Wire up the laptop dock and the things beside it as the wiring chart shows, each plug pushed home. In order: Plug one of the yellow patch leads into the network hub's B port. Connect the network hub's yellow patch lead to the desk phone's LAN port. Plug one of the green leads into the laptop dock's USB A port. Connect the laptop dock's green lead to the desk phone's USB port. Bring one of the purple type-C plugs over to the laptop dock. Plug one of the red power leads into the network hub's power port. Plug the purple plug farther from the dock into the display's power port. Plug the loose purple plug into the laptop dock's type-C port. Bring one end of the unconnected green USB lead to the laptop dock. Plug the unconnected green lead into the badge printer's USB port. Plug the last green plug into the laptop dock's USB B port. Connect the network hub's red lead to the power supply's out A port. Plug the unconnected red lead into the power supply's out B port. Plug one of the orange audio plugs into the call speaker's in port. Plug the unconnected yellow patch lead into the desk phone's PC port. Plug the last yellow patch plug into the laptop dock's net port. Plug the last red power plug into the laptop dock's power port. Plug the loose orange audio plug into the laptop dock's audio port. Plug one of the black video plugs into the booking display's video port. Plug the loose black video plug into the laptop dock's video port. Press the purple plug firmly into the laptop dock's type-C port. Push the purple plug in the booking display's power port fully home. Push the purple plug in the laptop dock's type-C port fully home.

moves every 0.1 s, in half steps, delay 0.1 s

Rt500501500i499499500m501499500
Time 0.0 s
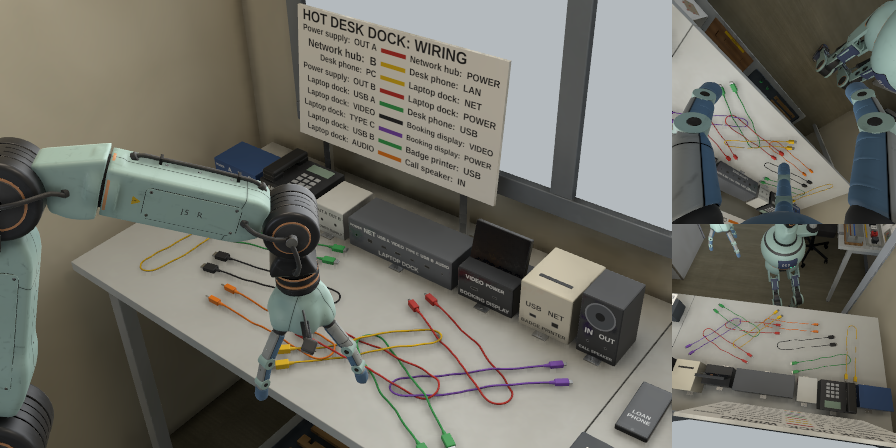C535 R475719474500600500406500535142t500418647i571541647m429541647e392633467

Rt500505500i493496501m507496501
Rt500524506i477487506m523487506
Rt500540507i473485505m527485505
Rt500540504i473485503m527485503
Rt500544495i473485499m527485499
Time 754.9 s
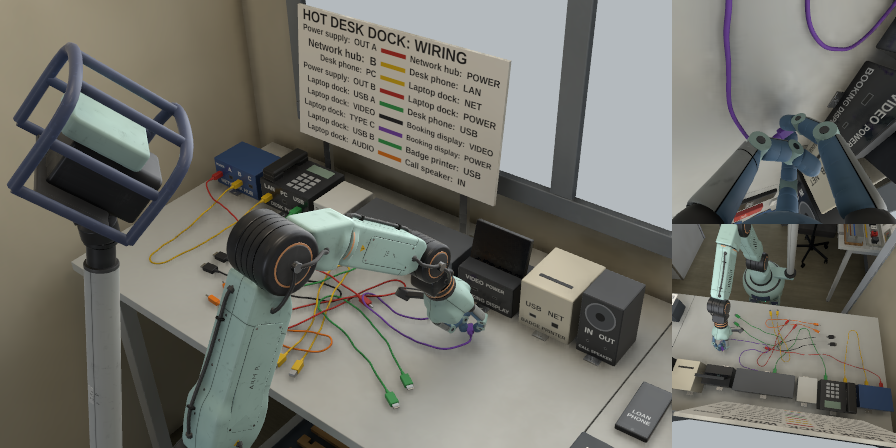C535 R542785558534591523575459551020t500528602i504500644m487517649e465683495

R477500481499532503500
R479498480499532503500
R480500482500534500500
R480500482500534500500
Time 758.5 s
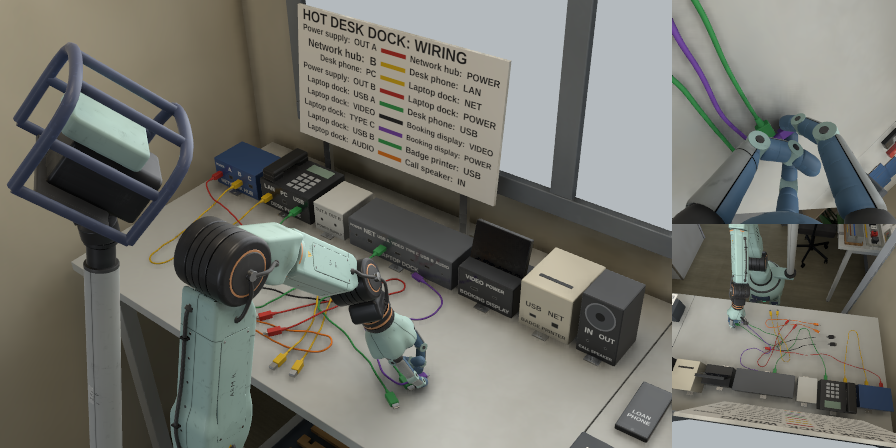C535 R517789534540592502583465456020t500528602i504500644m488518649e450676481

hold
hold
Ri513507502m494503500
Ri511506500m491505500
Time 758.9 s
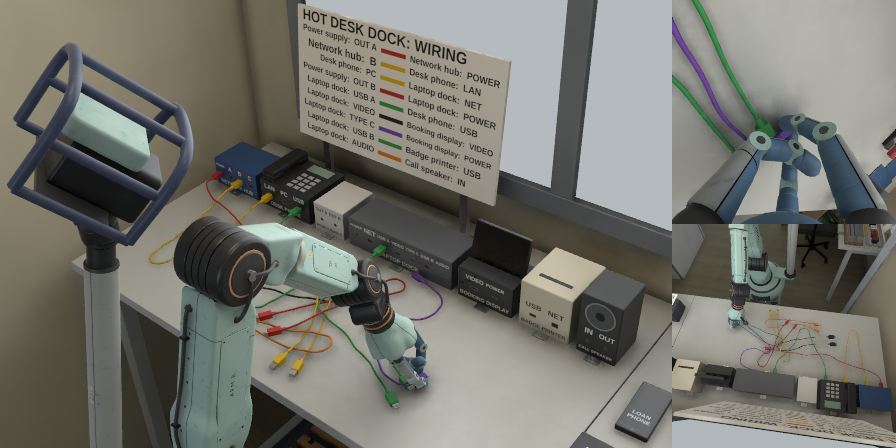C535 R517789534539592503583466456020t500528602i504500644m488518649e450676481

Ri511506499m490506500
Ri513508500m494501500
Ri511508502m498495499
Ri507506503m500492499
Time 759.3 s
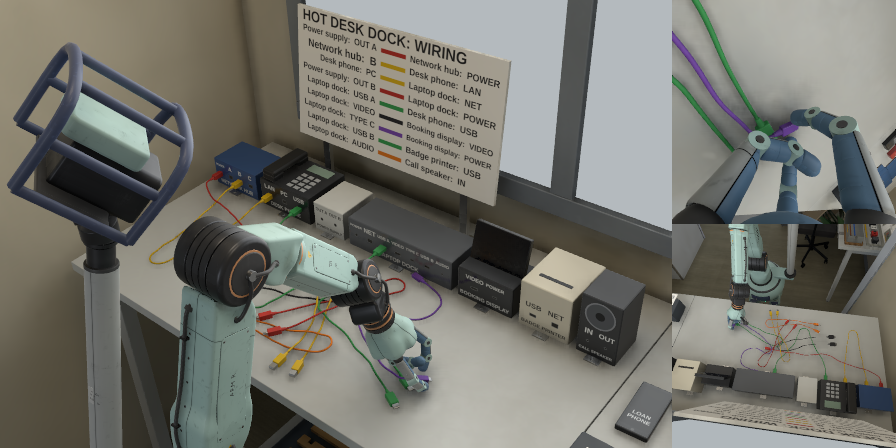C535 R517789534539592503583466456038t500529602i519509644m478522648e450676481

Rm500493499
Ri500501501m499496499
Rm499495498
Rm498495498
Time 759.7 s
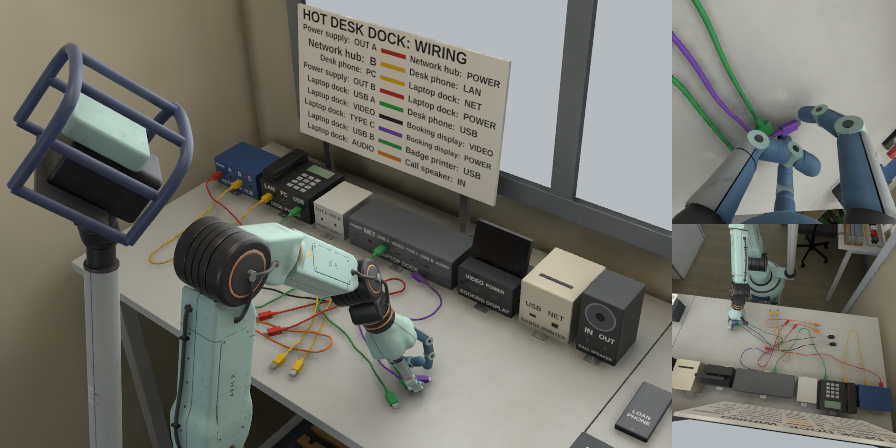C535 R517789534539592503583466456038t500529602i524513647m478514647e450676481

hold
Rm499501501
Rm500504502
Rm500507503
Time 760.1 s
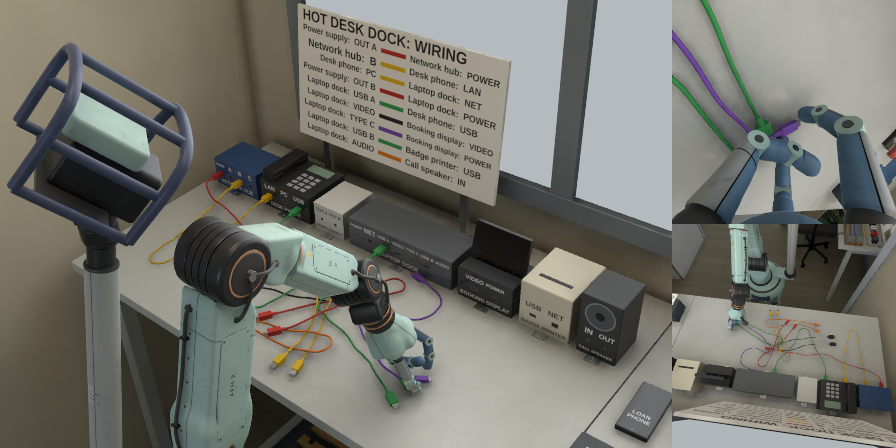C535 R517789534539592503583466456038t500528602i523513647m477511646e450676481

R500496500m500508503
R499492498500498500500
R501490497500490507500m500499500
R502488496496478514500m500495498
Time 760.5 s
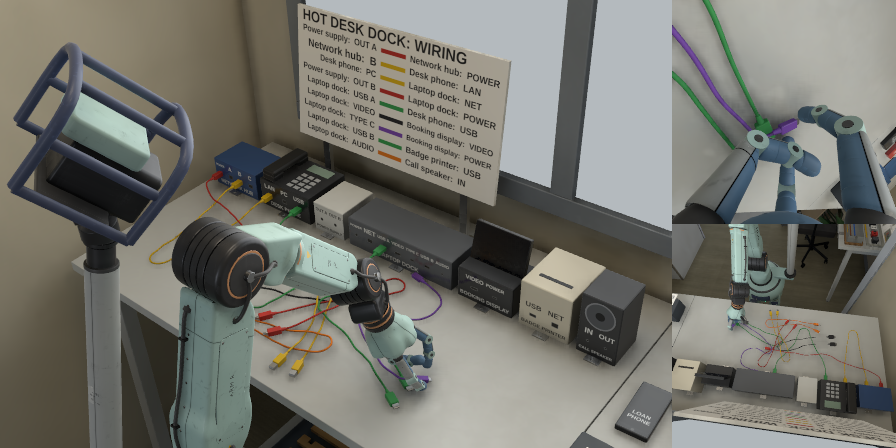C535 R517788534539592503584466458041t500529602i523513647m477520649e449676481

R502488496494470517500m500494498
R503490498495468519500
R503492498493466520500
R501494497491466521500
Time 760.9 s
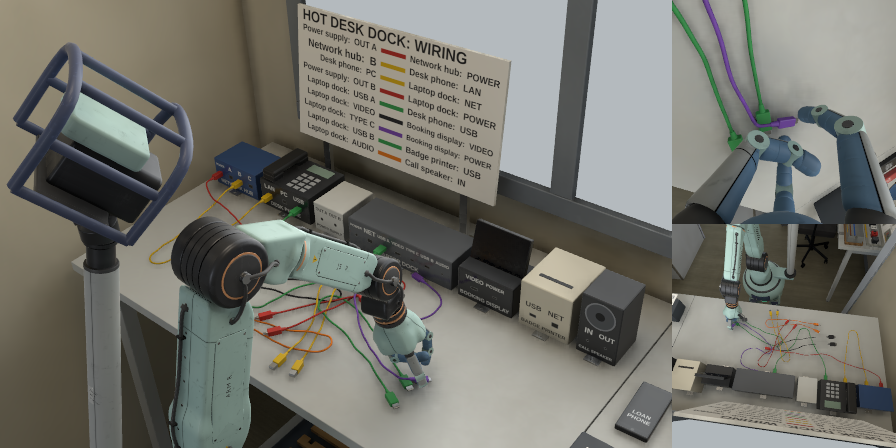C535 R517786534525597507595477478038t500528602i523513647m477513647e449676481

R501496497489466520500
R502496496489466518500
R501496495488468516500
R500496493489474513500
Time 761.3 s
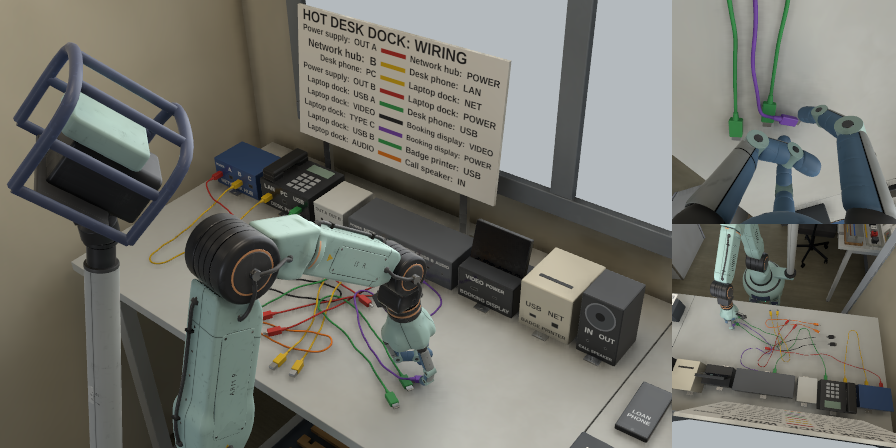C535 R517784533509600504599491505038t500529602i523513647m477513647e453677484

R499498494493484508500
R500500496498492504500
R501500497
R499500498498500501500
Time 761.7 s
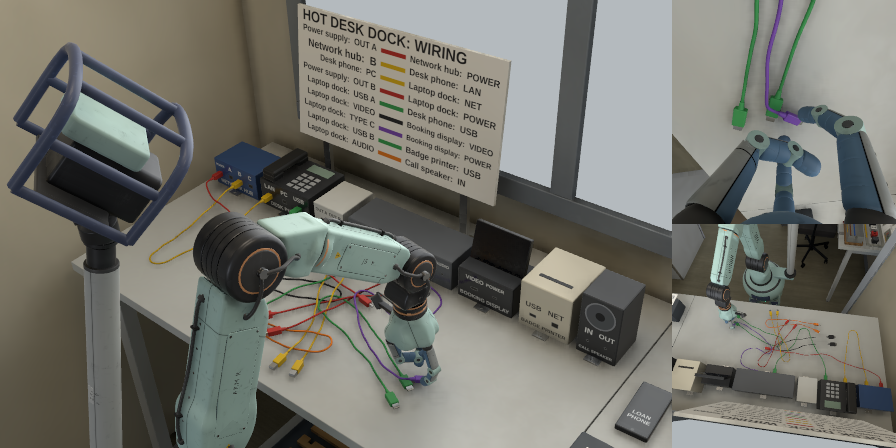C535 R517784531503600501599497517038t500528602i523513647m477513647e455678486

hold
hold
hold
Ri493496500m506496500
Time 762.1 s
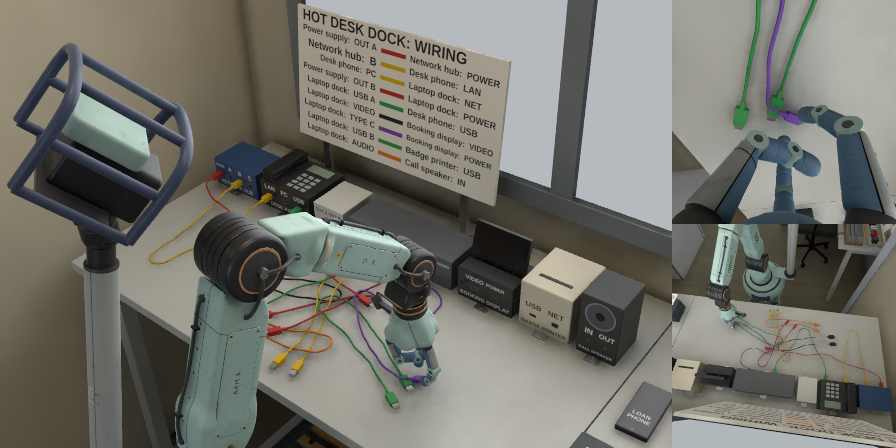C535 R516784531502600500599498516038t500528602i523513647m477513647e455678486

hold
hold
hold
hold
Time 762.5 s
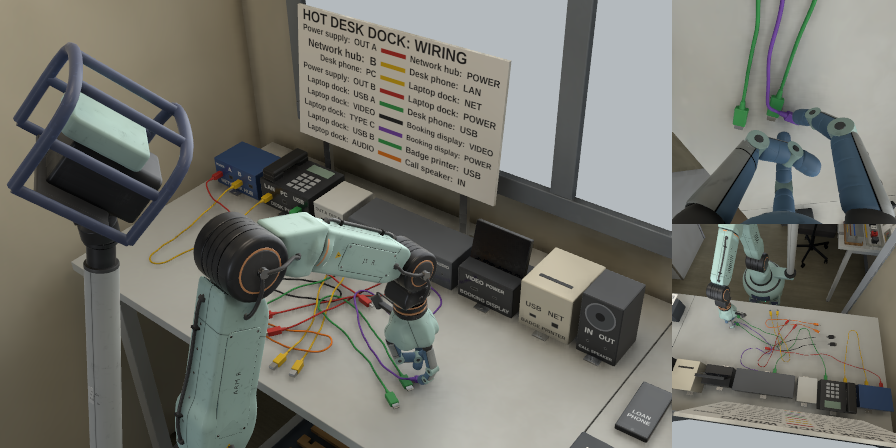C535 R516784531503600500599498516029t500529602i517510647m483510647e455678486

hold
hold
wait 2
R500502500
R499504503500502500500
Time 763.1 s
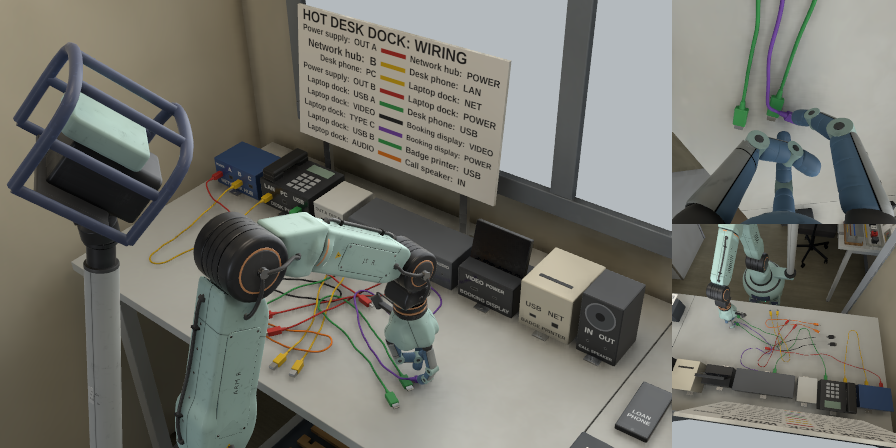C535 R516784531503600500599497516028t500528602i516510647m483509647e455678486

R498506504500508500500
R495508503502512499500
R494510501502512499500
R497512502500510500500
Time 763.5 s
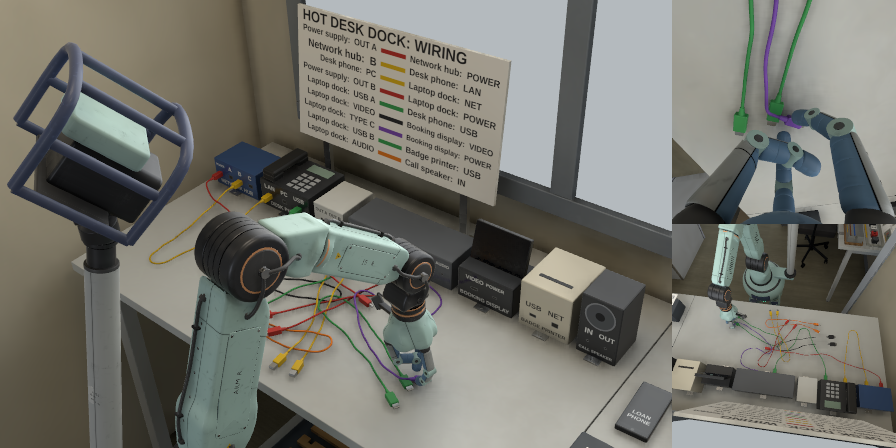C535 R516786532503600500599497510028t500528602i516510647m483509647e455678486

R498512501500506500500
R498510501
R498508501
hold
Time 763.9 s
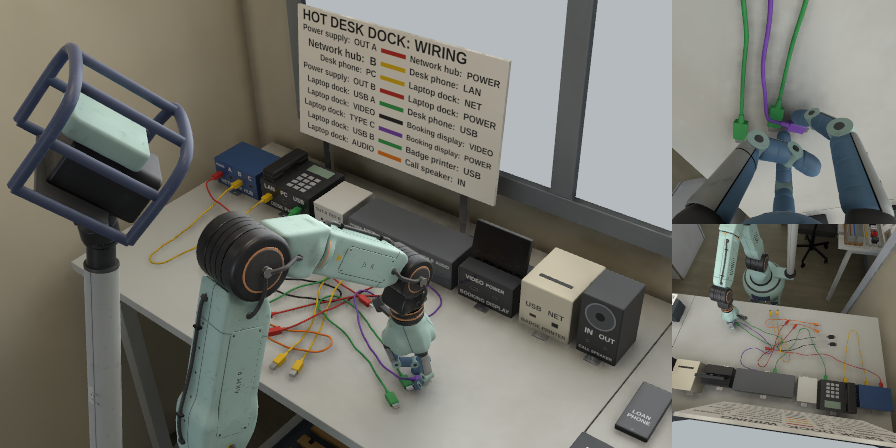C535 R515788532503600500600497506028t500529602i516510647m483509647e456678487

R500502500
hold
hold
hold
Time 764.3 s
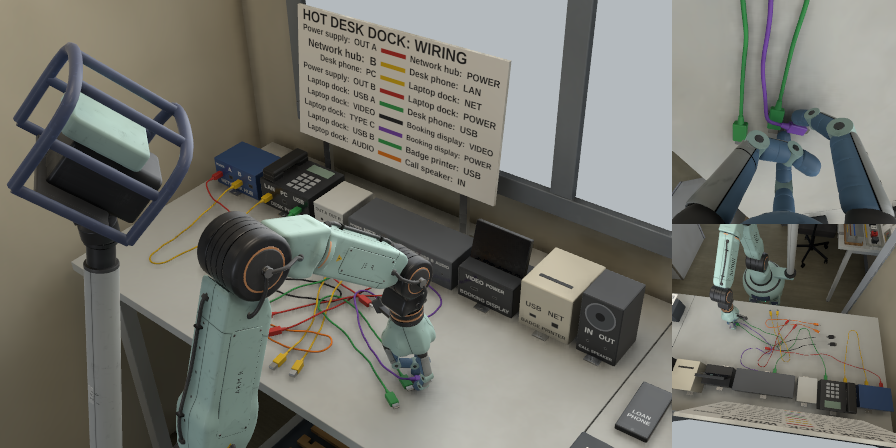C535 R515788532503600500600497506028t500528602i516510647m483509647e456679487

hold
R503500501497496502500
R505500501494494501500
hold
hold
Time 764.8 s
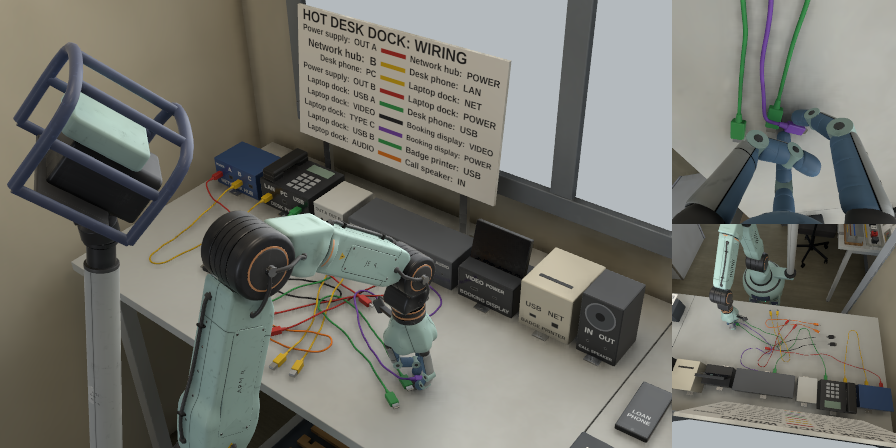C535 R516788532502600498600498509028t500529602i516510647m483509647e457679488

hold
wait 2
Ri492495500m508496500
hold
hold
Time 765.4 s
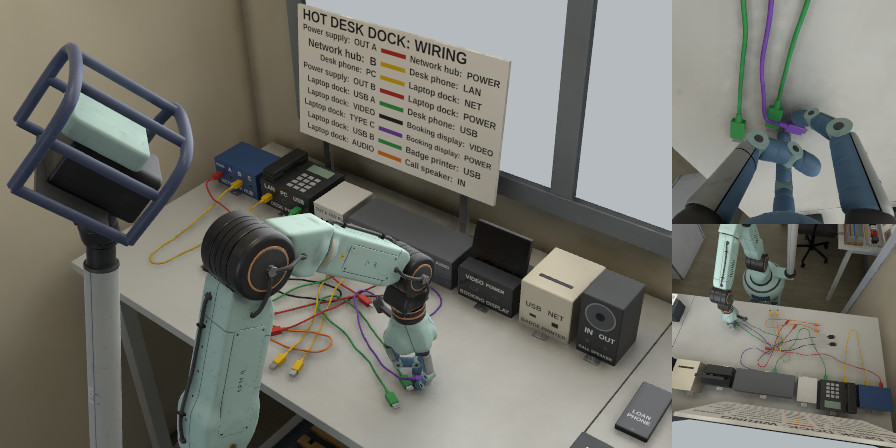C535 R516788532502600498600498509026t500529602i515509647m484509647e457679488

Ri493497498m509496498
Ri490496496m513495495
Ri487496494m516494493
Ri483496493m518494491
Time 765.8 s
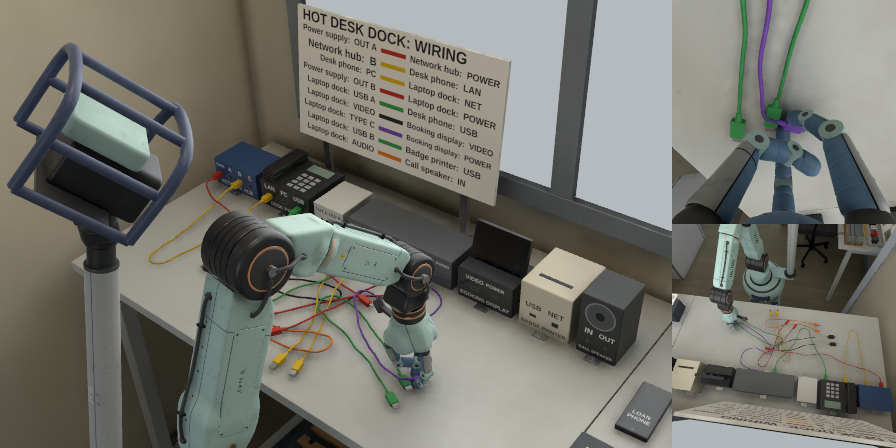C535 R516788532503600498600498509020t500528602i512505648m488505648e457679488

Ri480498491m520495489
Ri477499489m522497488
hold
hold
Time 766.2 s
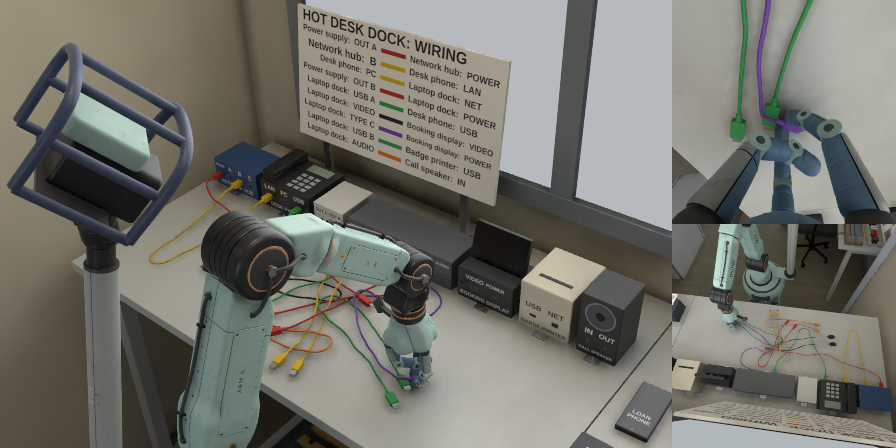C535 R516788532503600498600498509019t500528602i512504648m489503648e457679488

R500496500
R500492500
R500488500
R500484500
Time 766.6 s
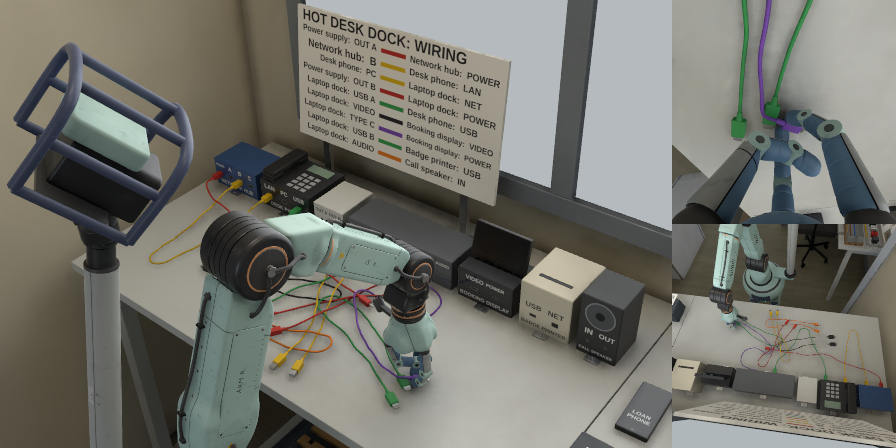C535 R516788532502600498600498509019t500529602i512504648m489503648e457679488

hold
R500496500
hold
hold
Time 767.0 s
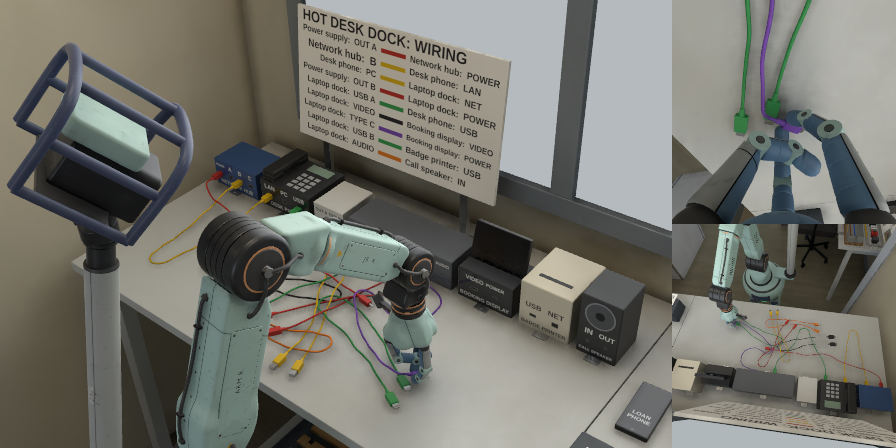C535 R516785532503600498600498509019t500528602i512505648m489503648e456679487

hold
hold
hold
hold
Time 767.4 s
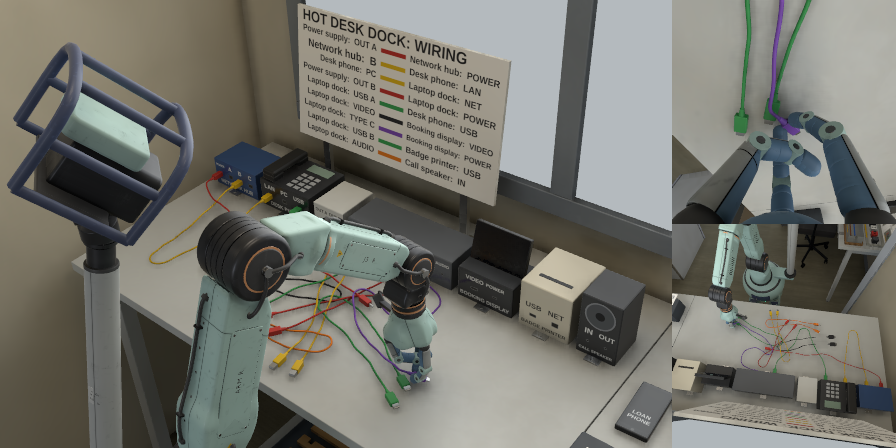C535 R516785532502600498600498509019t500529602i511509648m489501647e456679487

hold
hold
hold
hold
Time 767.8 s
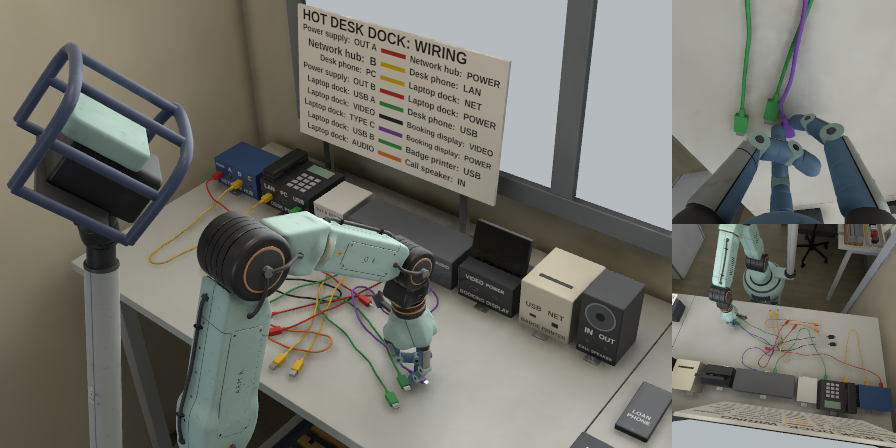C535 R516785532502600498600498509019t500529602i509512648m491497645e456679487

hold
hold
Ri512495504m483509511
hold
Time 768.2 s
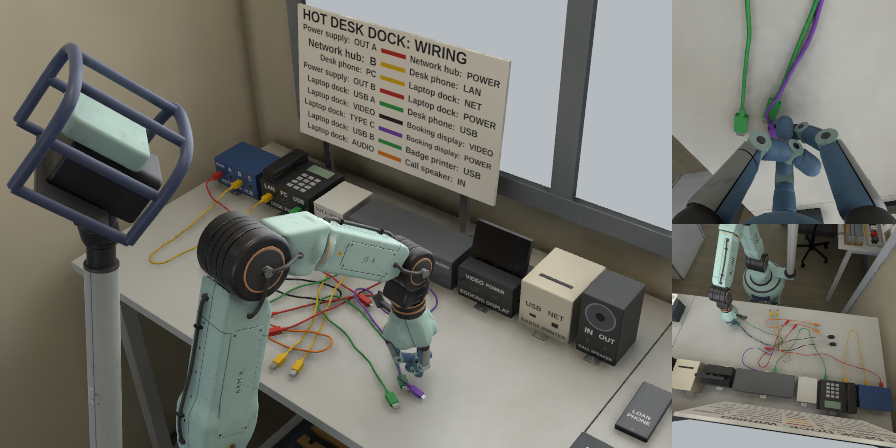C535 R516785532502600498600498509016t500528602i496510642m509496635e456679487

Ri518499502m482510510
Ri514501499m487509502
Ri514506500m488508500
Rm486509501
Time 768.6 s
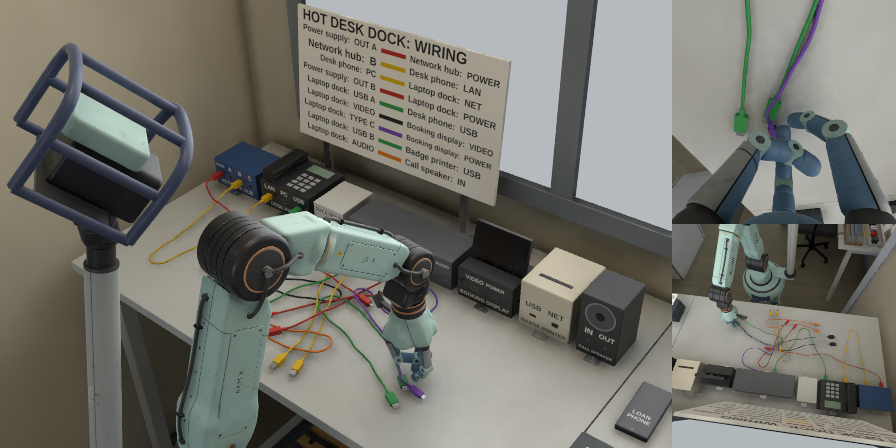C535 R516785532502600498600498509020t500529602i513508645m491505645e456679487

Rm489507502
hold
hold
hold
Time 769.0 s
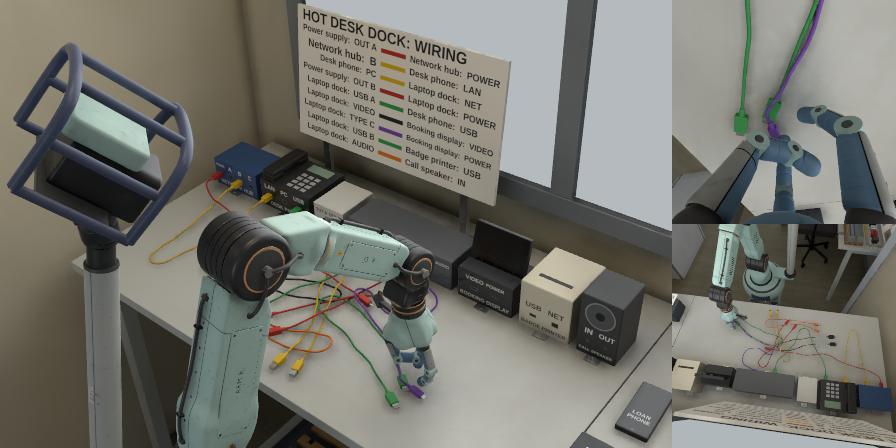C535 R516785532502600498600498509037t500529602i523513646m478513646e456679487

hold
hold
hold
Ri494497500m506496500
hold
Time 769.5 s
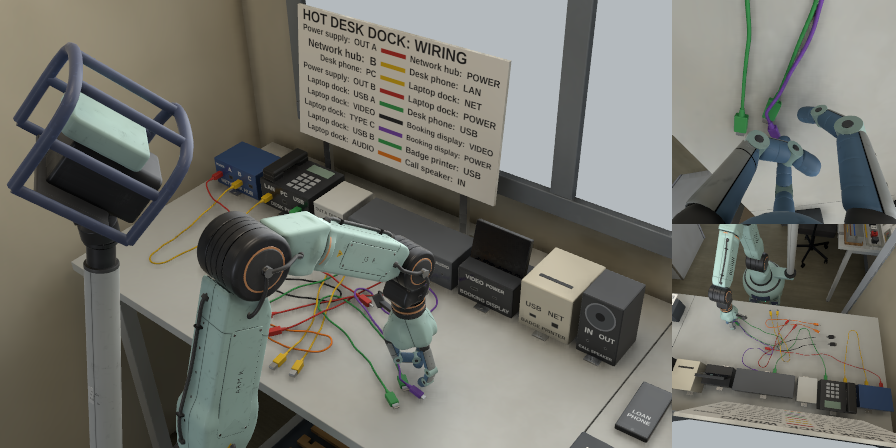C535 R516785532502600498600498509038t500528602i523513646m477513646e456679487

hold
hold
Ri499499500
Rm501500500
hold
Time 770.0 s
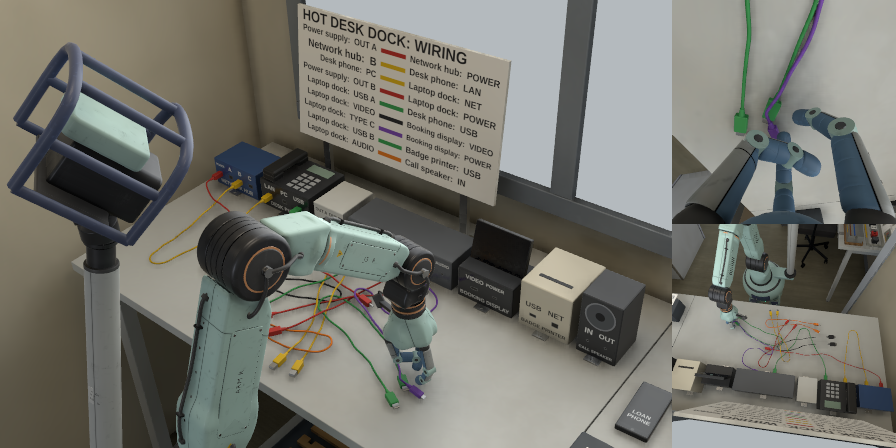C535 R516785532502600498600498509029t500529602i517510647m483510646e456679487

hold
hold
R498500497500504500500
R499500494500512500500
R499498491500524500500
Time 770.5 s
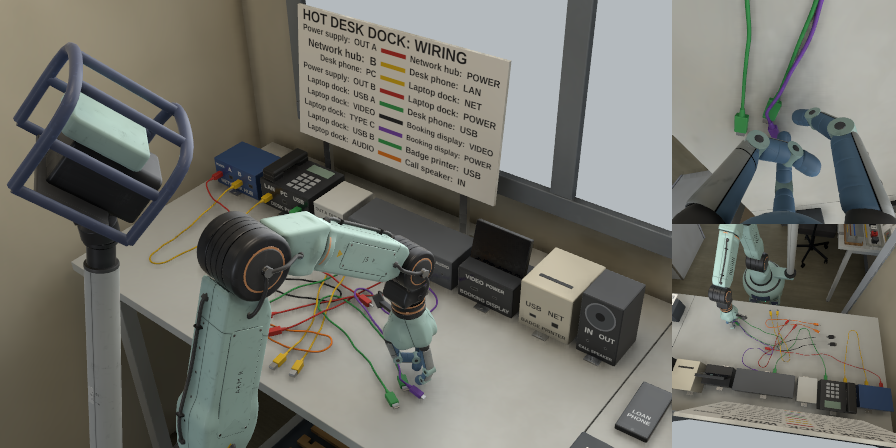C535 R516785532502600498600498508029t500529602i517510647m483510646e456678487

R499498491502536499500
R499498491502544499500
R499498491502548499500
R499500491500548500500
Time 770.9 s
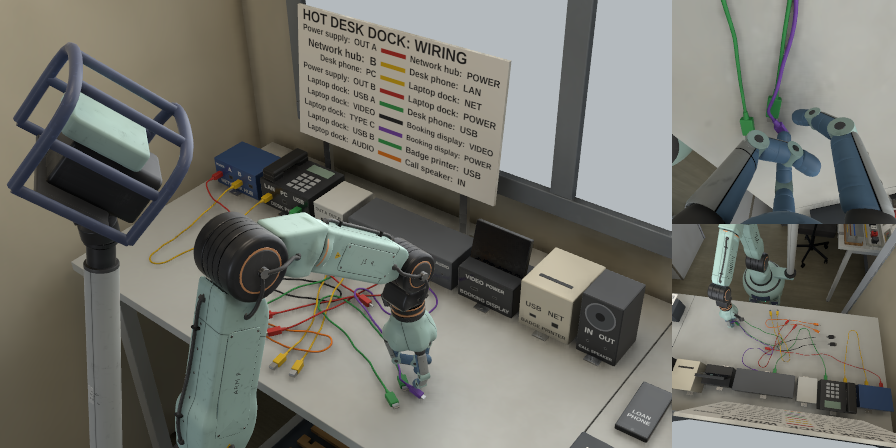C535 R515785530502600498598497483028t500528602i517510647m484510646e455678486

R499500491500548500500
R499500491502548499500
R499500491502546499500
R499500491502540499500
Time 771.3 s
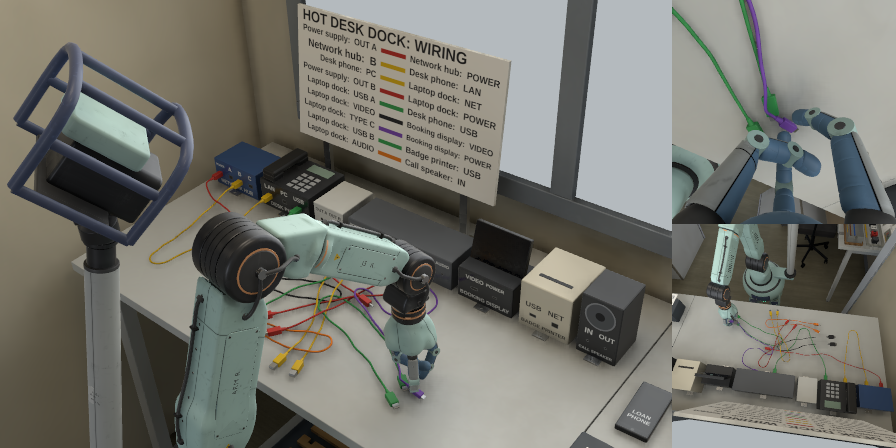C535 R515785528502600498585497448029t500529602i517510647m484510646e454678485

R499500491500534500500
R500502493500524500500
R501502495500512500500
hold
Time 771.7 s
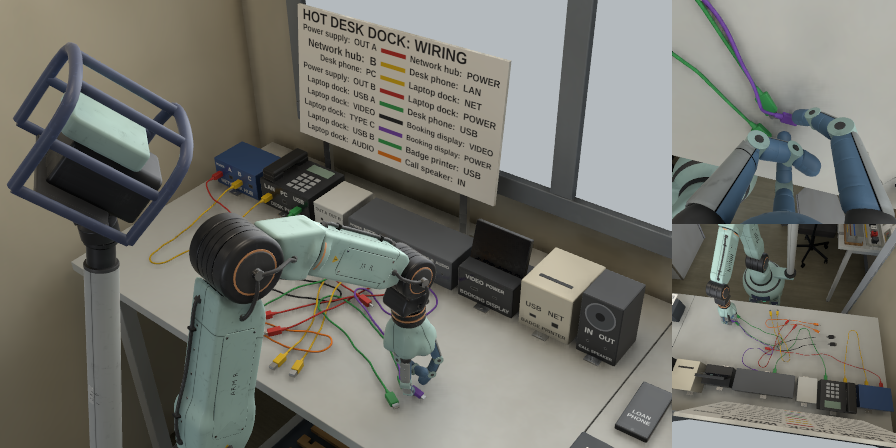C535 R515785526502600498569497428028t500528602i517510647m484510646e454677485

R499500498
hold
hold
hold
R498500501
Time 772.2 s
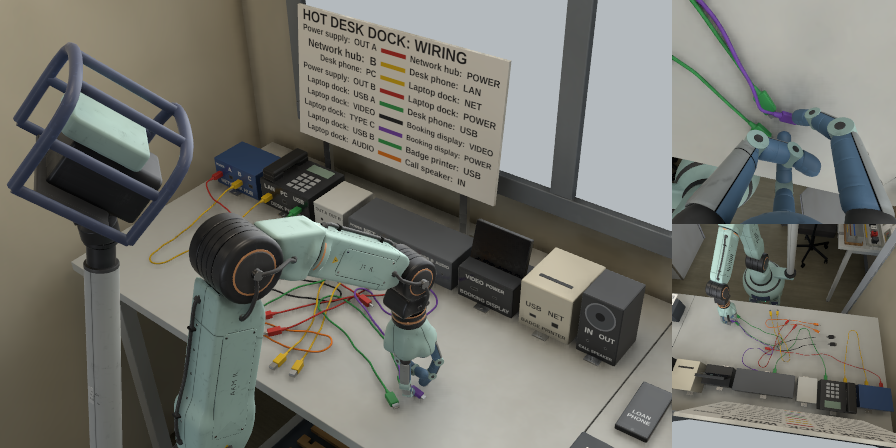C535 R515785526502600498568497427028t500528602i517510647m484510646e454677485

R498502504500496500500
R498504504500490500500
R498506504498486501500
R498506504498486501500
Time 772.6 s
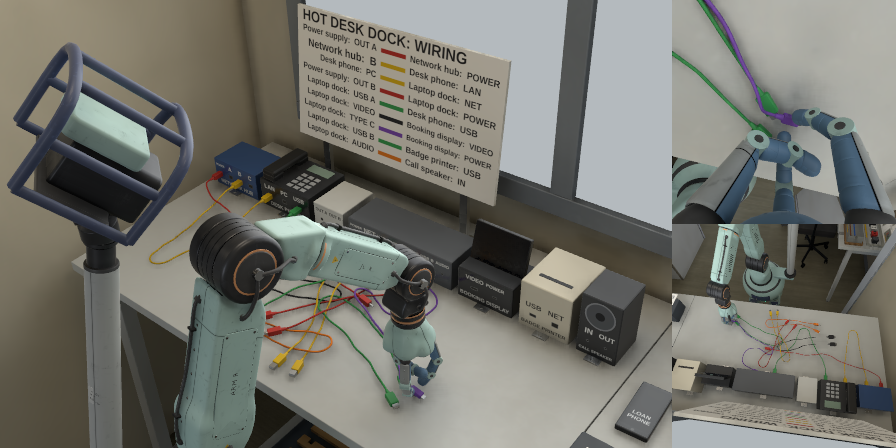C535 R515786526502600498572497430029t500529602i517510647m484510646e454677485

R498508504498486501500
R497508502
R498508501
R500506500
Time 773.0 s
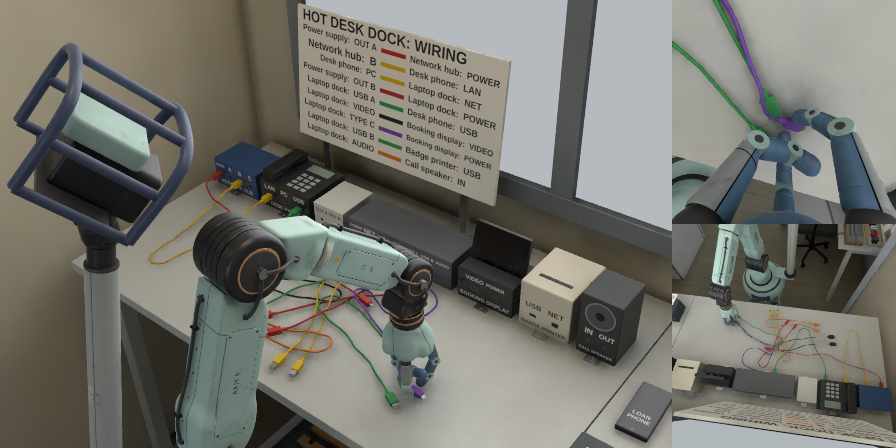C535 R514787527501600497577497436028t500528602i517510647m484510646e455678486

R500504500
hold
hold
hold
hold
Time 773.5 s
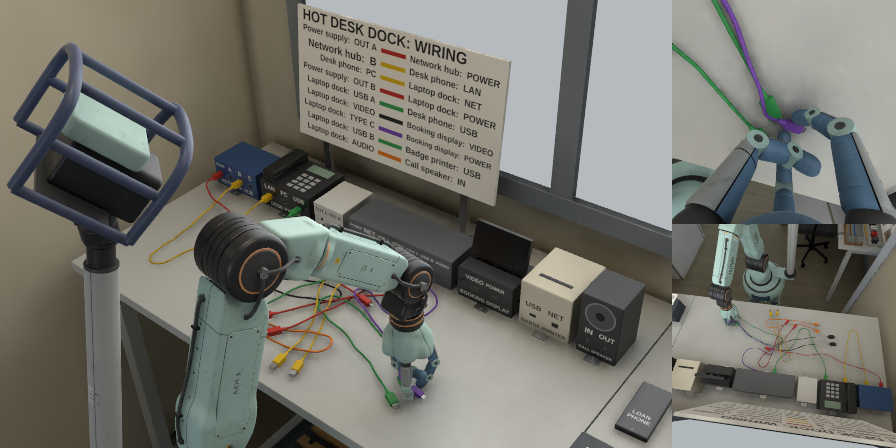C535 R514788527501600497577497436029t500529602i517510647m484510646e455678486

hold
hold
R502502499
R504502500
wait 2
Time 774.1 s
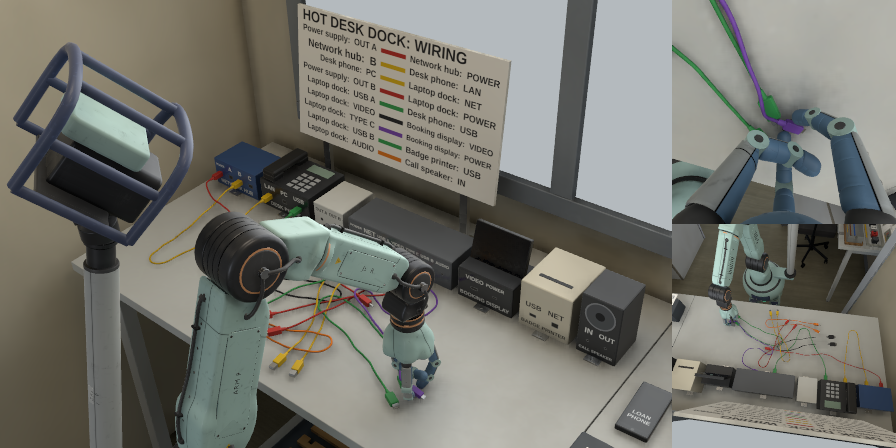C535 R515788527501600497577497436029t500529602i517510647m484510646e455678486

hold
hold
hold
Ri492495500m508495500
hold
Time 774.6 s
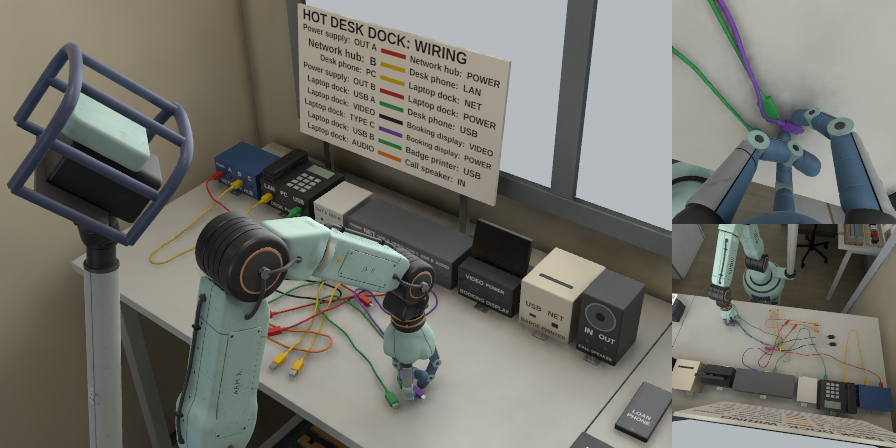C535 R515788527501600497577497436028t500528602i517510647m484510646e456678486

hold
Ri492497499m507497499
Ri489497497m511496497
Ri485496495m514495495
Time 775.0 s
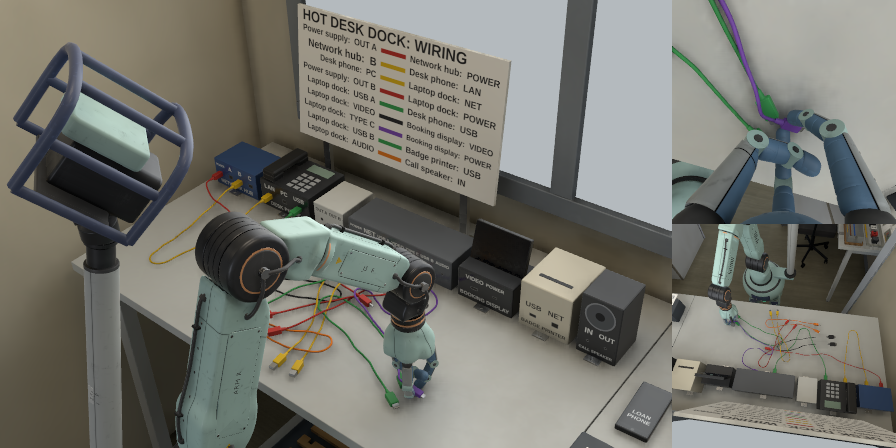C535 R515788527501600497577497436021t500528602i513506648m487506648e456678486

Ri483496493m518495493
Ri480497490m520496490
Ri480499489m523497488
hold
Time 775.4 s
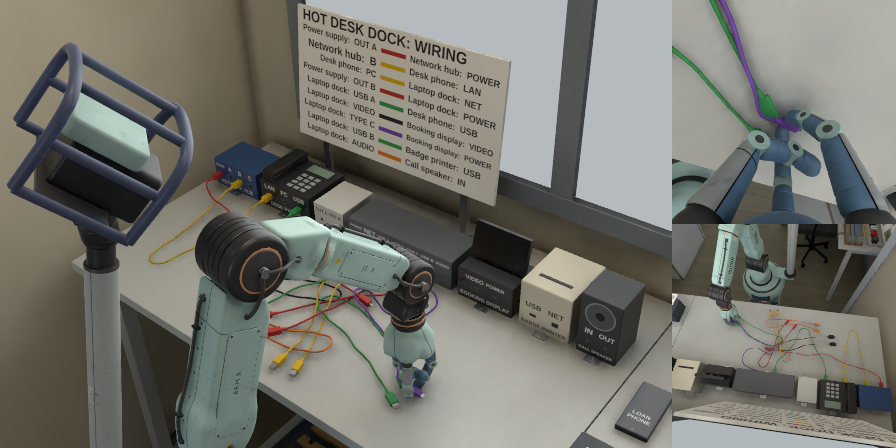C535 R515788527501600497577497436019t500528602i511504649m488504649e455678486

hold
hold
hold
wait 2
R500498500
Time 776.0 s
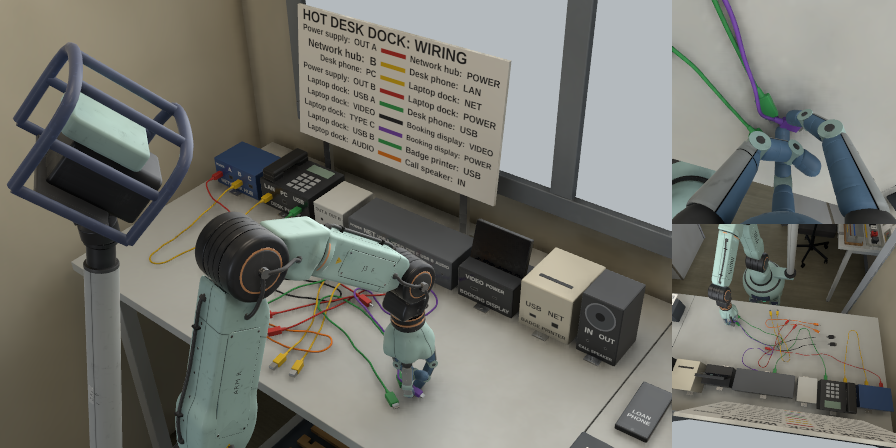C535 R515788527501600497577497436019t500529602i512505648m489504648e456678486

R500496500500498500500
R499492503501492502500
R499490505503484501500
R501490506504474502500
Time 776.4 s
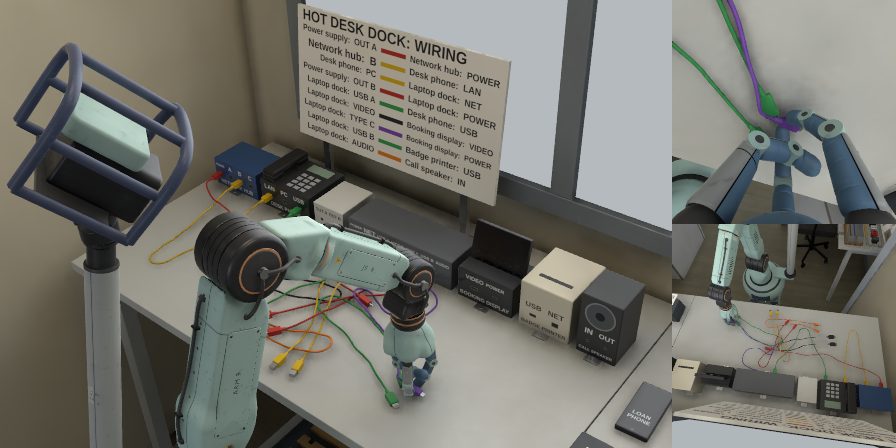C535 R515787527501600497579498438019t500529602i512505648m489504648e455678486

R501494506503466505500
R501496506502462508500
R500496507502462508500
R500498507502460508500
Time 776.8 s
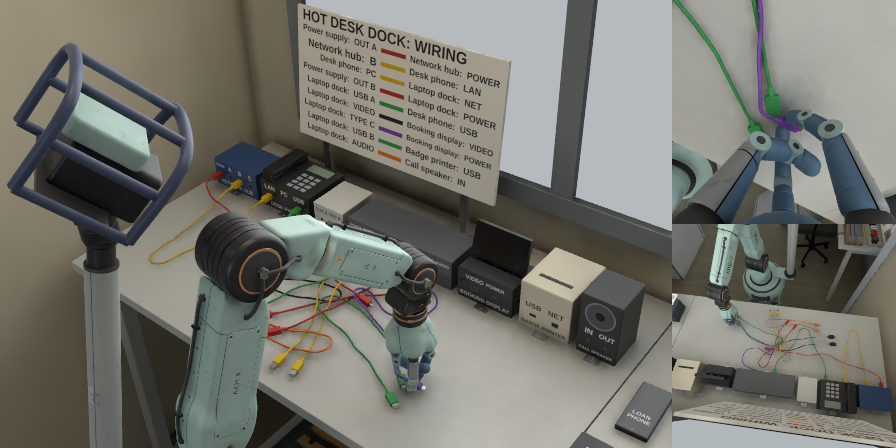C535 R515786529498600499591502459019t500528602i512505648m489504648e456678486

R501498506504460507500
R501500506502460508500
R500500507501462506500
R501500509501466506500
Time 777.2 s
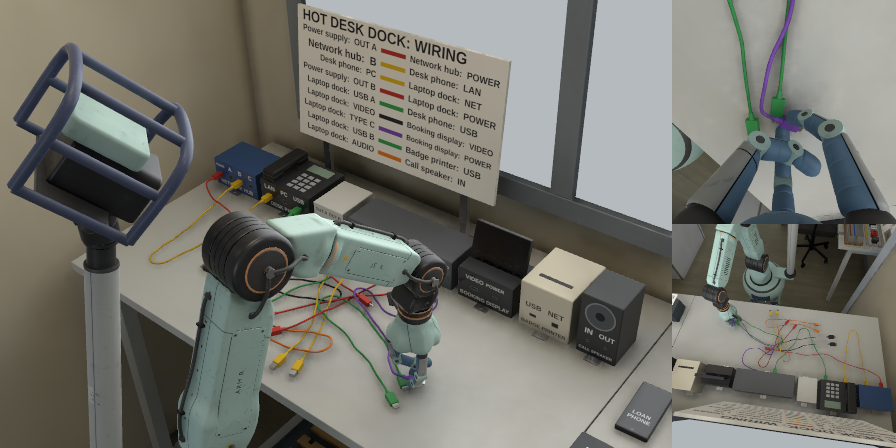C535 R515785530492600500599508488019t500529602i512505648m489504648e458679488

R501500509499472505500
R501500509499482503500
R499502505501492502500
hold
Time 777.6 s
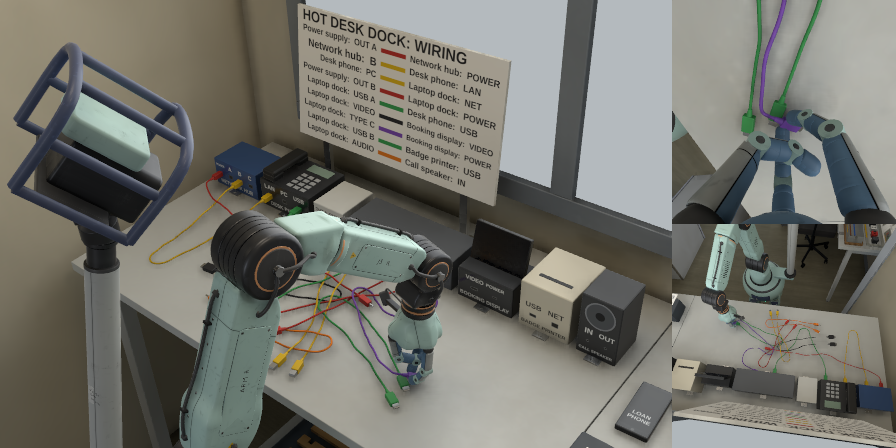C535 R515785532489599498599511509019t500528602i512505648m489504648e460680489

hold
hold
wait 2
R502500499498500501500
R503500501499500505500
